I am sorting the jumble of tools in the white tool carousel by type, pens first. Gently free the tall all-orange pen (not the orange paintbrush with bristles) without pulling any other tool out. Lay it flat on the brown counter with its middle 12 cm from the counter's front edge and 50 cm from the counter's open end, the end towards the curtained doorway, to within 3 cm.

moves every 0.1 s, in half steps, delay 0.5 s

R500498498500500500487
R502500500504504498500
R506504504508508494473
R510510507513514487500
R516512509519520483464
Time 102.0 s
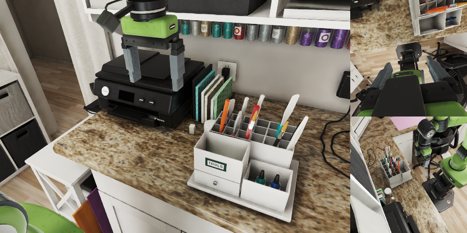C535 R485556358500600500588500452094e445489308

R518514509521524479500
R518512509521524477480
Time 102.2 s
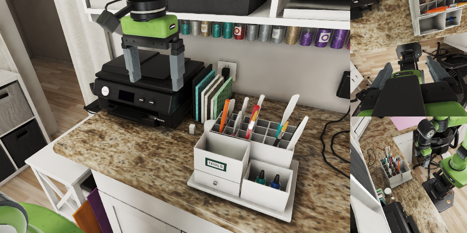C535 R485556359501600501587500451094e445489307

R519512511521522477500
R518512509521522475486
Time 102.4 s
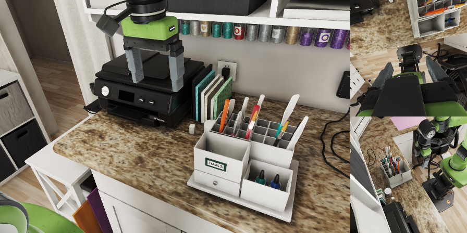C535 R487557360505600505585499447075e444489306

R518512507519524475500
R518512507519522475500
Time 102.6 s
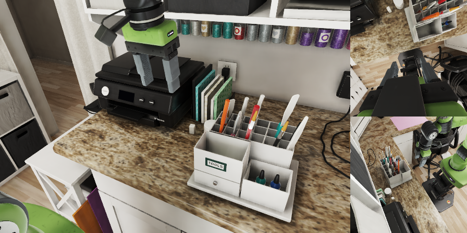C535 R489559361513598512580497440054e441488304

R518512507519522475500
R520510505521522475500
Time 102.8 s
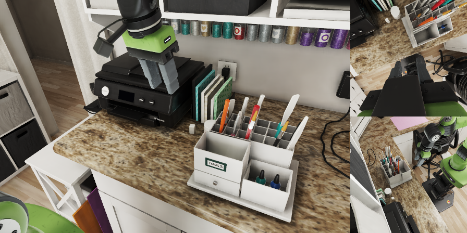C535 R490561363522596518574496433041e440487302

R518510503521522475500
R518510503521522475500
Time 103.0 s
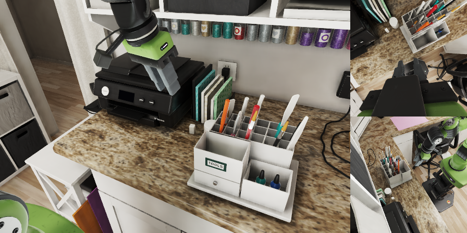C535 R493563364533592522567494426027e438487300

R520510501519520475500
R520510501519520475500
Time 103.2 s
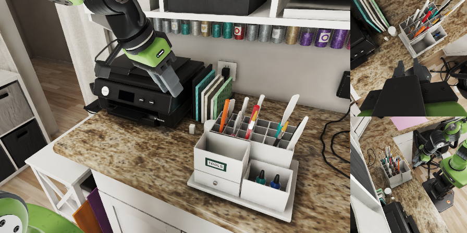C535 R495564365543587526560494420027e437486300

R520510499521520475500
R520508499521520475500
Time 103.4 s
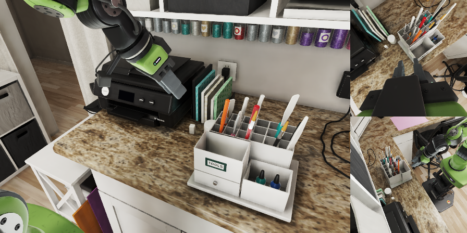C535 R497565365553580528553495415027e436487301

R520508497521520475500
R520508495523518475500
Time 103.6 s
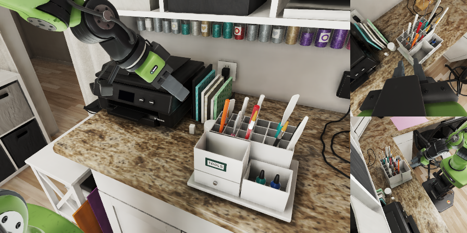C535 R499567366562573529546497411027e436487304

R522508495523518475500
R522508493523518475500
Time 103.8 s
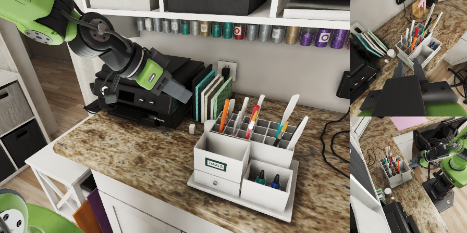C535 R501568366571564529538500408027e436488309

R520508493521516477500
R518506493519514479500
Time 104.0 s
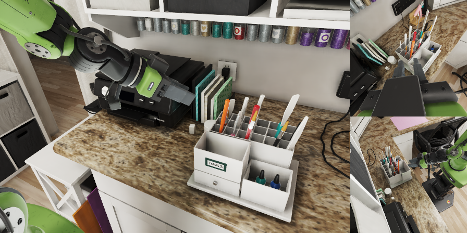C535 R503569366579555528531504405027e435491315

R516504491515510483500
R510502494511506487500
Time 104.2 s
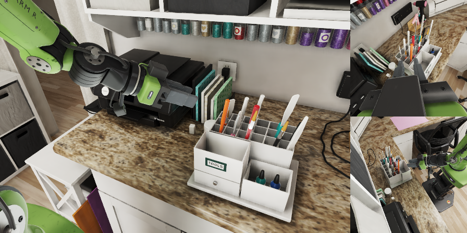C535 R506570366585545527526510404027e434494323

R506500496
R504498496504502496500
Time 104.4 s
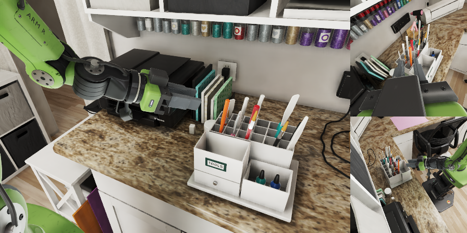C535 R508571366590535525521515403027e432500332

R504498496502502498500
hold
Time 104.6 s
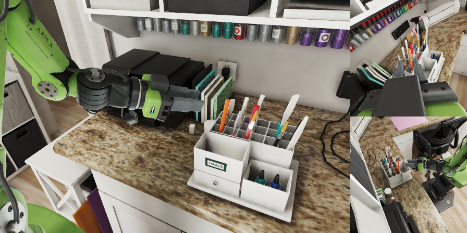C535 R509572365593528523518520404027e431505338

hold
R500498496
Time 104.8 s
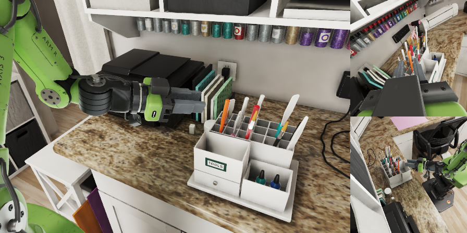C535 R510572365594525523518522404027e430507341

hold
hold
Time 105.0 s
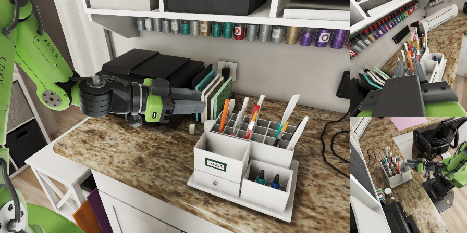C535 R510572365594524523518522404027e430508342

R502496494
R502496492
hold
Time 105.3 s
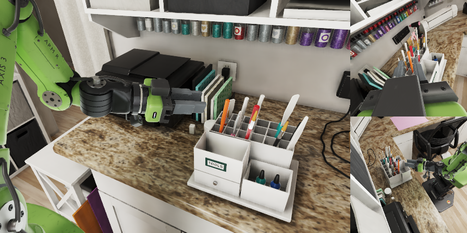C535 R510572365594524523517522404027e430508342

hold
hold
R512502499
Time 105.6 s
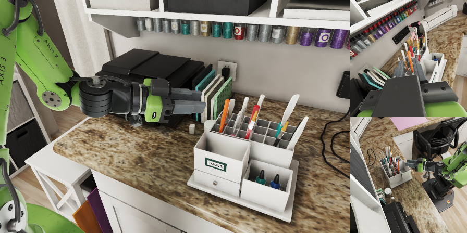C535 R510572365594524523517522404027e430508342

R524508503
R534518506
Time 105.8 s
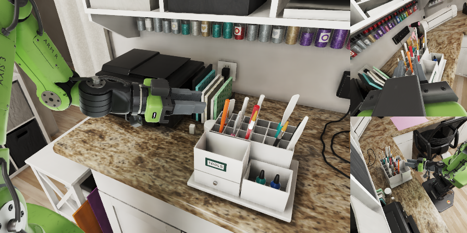C535 R510572364594524523517522404027e430508341

R541522510
R545520510
R544516508
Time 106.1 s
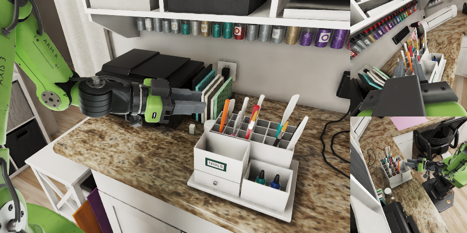C535 R511572365594524523517522404027e431508342

R538510506
R532506504
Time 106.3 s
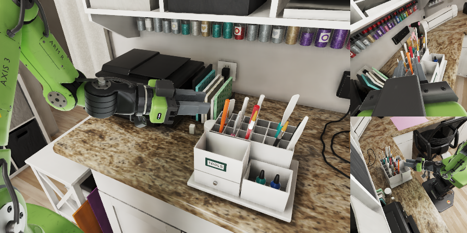C535 R514575366594524522517522404027e433510344

R524504501
R516502499
